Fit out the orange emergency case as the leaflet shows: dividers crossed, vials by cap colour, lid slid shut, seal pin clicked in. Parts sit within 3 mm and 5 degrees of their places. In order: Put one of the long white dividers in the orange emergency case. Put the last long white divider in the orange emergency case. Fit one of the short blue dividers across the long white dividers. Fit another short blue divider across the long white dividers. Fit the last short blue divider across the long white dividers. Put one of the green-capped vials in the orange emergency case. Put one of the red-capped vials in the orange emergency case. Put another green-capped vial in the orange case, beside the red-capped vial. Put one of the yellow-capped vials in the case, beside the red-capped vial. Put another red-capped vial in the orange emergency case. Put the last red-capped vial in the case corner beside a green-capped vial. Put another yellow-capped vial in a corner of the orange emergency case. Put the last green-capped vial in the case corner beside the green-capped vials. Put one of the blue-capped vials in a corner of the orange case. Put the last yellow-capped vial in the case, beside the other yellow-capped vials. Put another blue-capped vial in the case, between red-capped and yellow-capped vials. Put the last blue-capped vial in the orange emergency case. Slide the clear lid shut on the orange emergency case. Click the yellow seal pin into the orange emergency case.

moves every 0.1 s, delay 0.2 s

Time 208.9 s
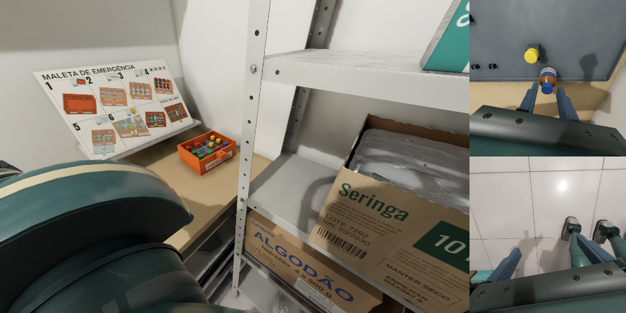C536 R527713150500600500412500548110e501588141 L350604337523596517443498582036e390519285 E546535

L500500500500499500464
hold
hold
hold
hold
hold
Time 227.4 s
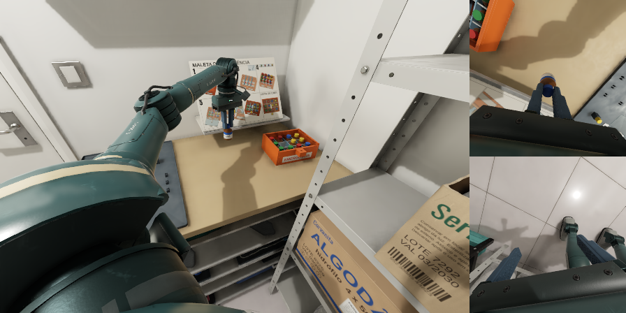C536 R527714150500600500412500548110e499589143 L493579412501600500420501440020e458539352 E546535

B519526430
B517523438
B513520448
B510515460
B506510474
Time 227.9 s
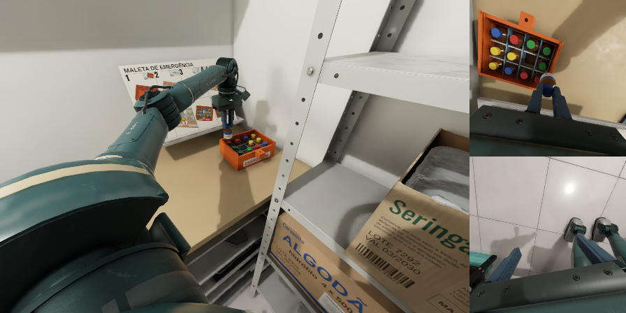C536 R527714150500600500412500548110e499589142 L493579412500600500420500440020e456539351 E546535

hold
hold
hold
L498508499 B500501499
L495519498
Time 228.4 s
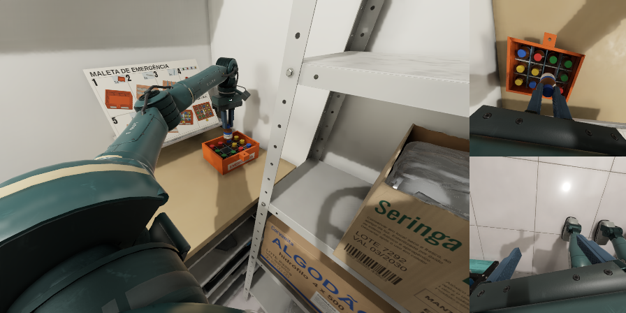C536 R527714150500600500412500548110e501589142 L493579412501600500420501440020e454539349 E546535

L495527499
L498530499500499500500
L501532500
L500532500
L499530500
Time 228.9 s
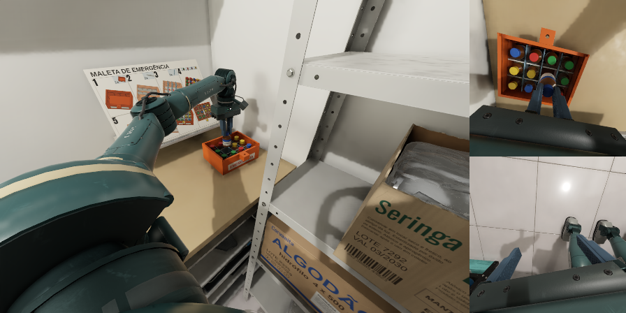C536 R527714150500600500412500548110e501589142 L492590411500600500421501439020e451544349 E546535

L500526500
L500521500
L500516500
L500509500
L500503500
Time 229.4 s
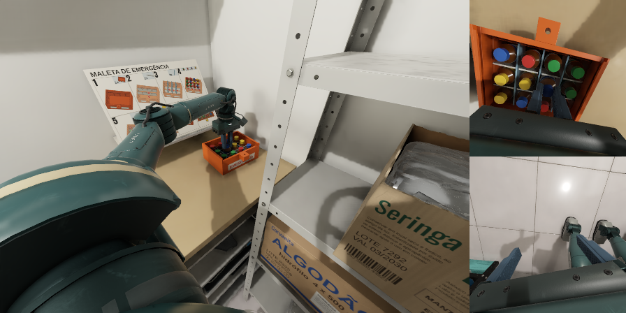C536 R527714150500600500412500548110e501589142 L492604411500600500421501439020e450549348 E546535

hold
hold
L500501500499500500510
L500501500499500500508
L500501500500500500500
L500500500
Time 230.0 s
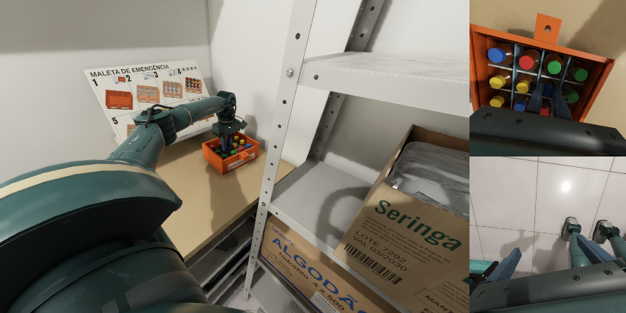C536 R527714150500600500412500548110e501589142 L492606411500600500421500439028e451549348 E546535

L500492500
L500479500
L494472501502500502500
L483474503506500505500
L473483504510500507500
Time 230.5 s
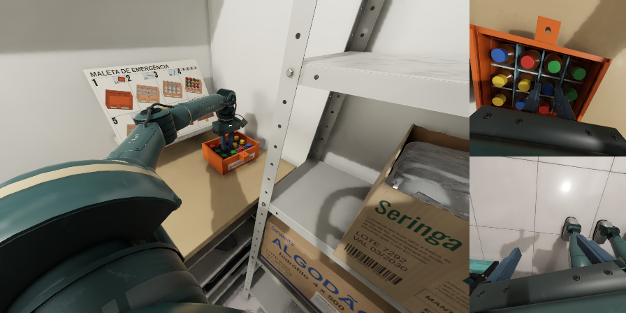C536 R527714150500600500412500548110e501589142 L492600411500600500421500439028e450547348 E546535

L467492504512500508500
L469497504511500509500
L474499504509500508500
L483499503506500505500
hold
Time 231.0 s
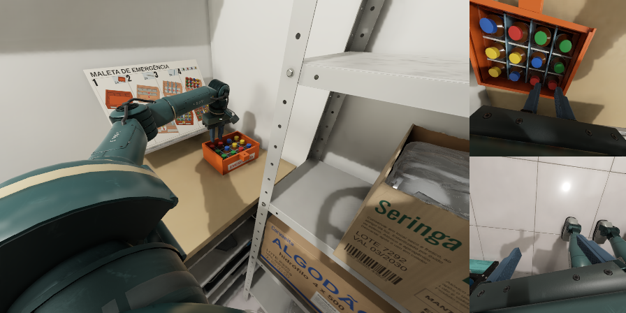C536 R527714150500600500412500548110e501589142 L478594414486597518421500439028e437545345 E546535

hold
hold
hold
hold
hold
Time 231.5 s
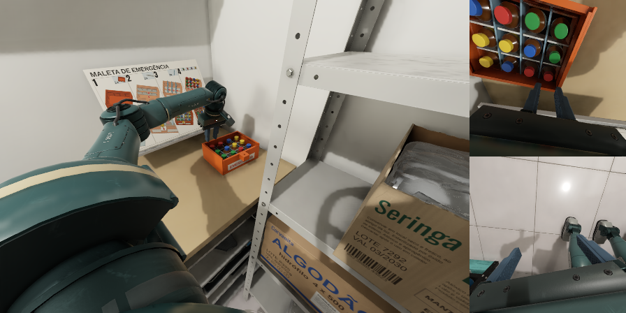C536 R527714150500600500412500548110e501589142 L474594414484596522421500439028e435545345 E546535

hold
L501508500
L501516500501499500500
L501520500
L500517500500500500500
L500515500
L500514500
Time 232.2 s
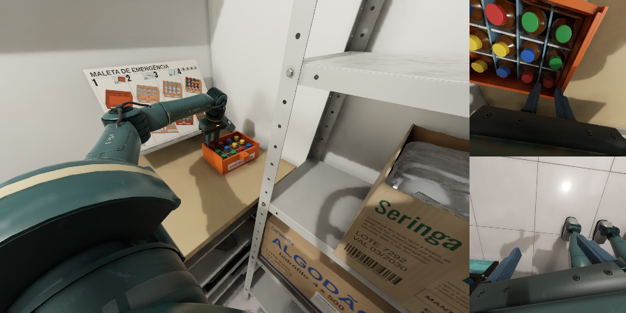C536 R527714150500600500412500548110e501589142 L475601414483596522421501438028e436547344 E546535

L500509500
hold
hold
hold
L500500500500500500472
hold
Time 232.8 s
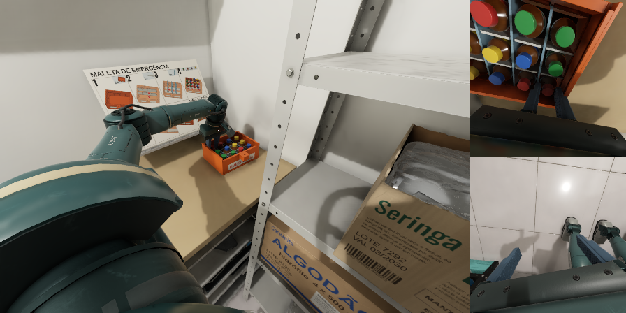C536 R527714150500600500412500548110e501589142 L475605414484596522421501438028e436548345 E546535

hold
hold
hold
L501498499
hold
L501501499
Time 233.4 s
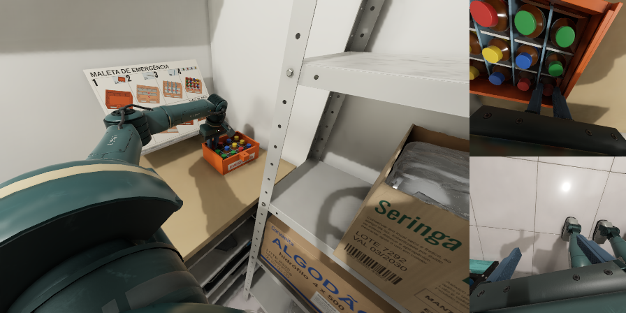C536 R527714150500600500412500548110e501589142 L475604414484596522421501438020e436548344 E546535

L501503499
hold
hold
L500502500500500500510
L500502500500500500508
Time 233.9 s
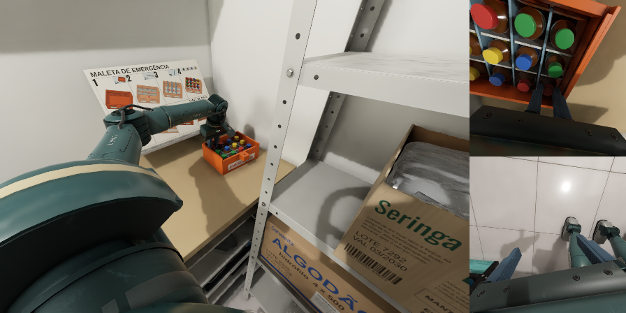C536 R527714150500600500412500548110e501589142 L475605414483596522421501438020e436548345 E546535

hold
hold
L500492500
L500480499
L493468493500497499500
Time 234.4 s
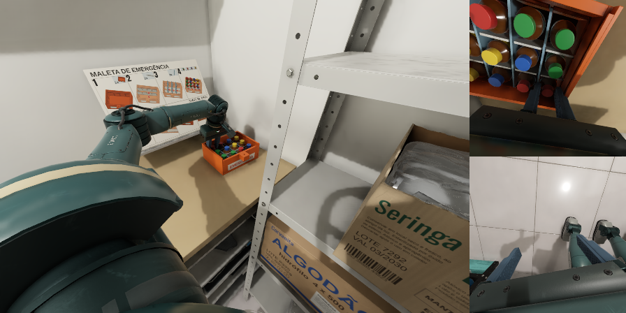C536 R527714150500600500412500548110e501589142 L475604414483596522421501438028e436548344 E546535

L481461484499494499500
L467466473498489499500
L458481464498486499500
L452495459498484498500
L450500457498483498500
